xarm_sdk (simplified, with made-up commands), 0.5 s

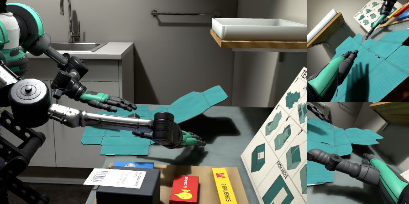R 634 -252 782, -1 33 -94, 54 80 27, 96, tips 122 1 32, 26 143 97, 4 153 102, -18 144 98, -40 123 85. L 420 -10 815, 39 -5 -92, -91 17 -39, 29, tips 56 -104 74, 27 -143 97, 4 -153 101, -18 -145 97, -40 -123 85. Base. Camera 553 -1309 1245, 2 96 -26, 100 -2 1
right.set_servo_cartesian([634.1, -252.4, 781.9, 163.9, -10.6, 149.1])
right.set_gripper_position(850)
right.move_thumb(121.8, 0.6, 31.6)
right.move_index(26.4, 143.0, 97.3)
right.move_middle(4.5, 153.3, 101.8)
right.move_ring(-17.5, 144.5, 97.5)
right.move_little(-39.8, 123.1, 85.4)
left.set_servo_cartesian([420.0, -9.8, 814.6, -157.0, 1.2, -100.1])
left.set_gripper_position(261)
left.move_thumb(56.0, -103.8, 74.5)
left.move_index(27.1, -143.1, 96.9)
left.move_middle(4.0, -153.5, 101.4)
left.move_ring(-17.6, -145.0, 97.1)
left.move_little(-39.9, -122.6, 84.8)
base.move(0.0, 0.0, 0.0)

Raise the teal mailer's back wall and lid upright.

right.set_servo_cartesian([632.7, -195.5, 772.7, 160.6, -7.5, 156.5])
right.move_thumb(121.8, 0.5, 31.6)
right.move_middle(4.8, 153.9, 102.1)
right.move_ring(-17.2, 144.7, 97.8)
right.move_little(-39.8, 123.1, 85.3)
left.set_servo_cartesian([434.1, -8.6, 751.6, -157.0, 1.2, -100.2])
left.set_gripper_position(260)
left.move_thumb(55.8, -103.9, 74.4)
left.move_index(26.8, -142.7, 97.3)
left.move_middle(4.0, -153.7, 102.2)
left.move_ring(-17.6, -144.5, 97.0)
base.move(-0.2, 0.1, 0.0)
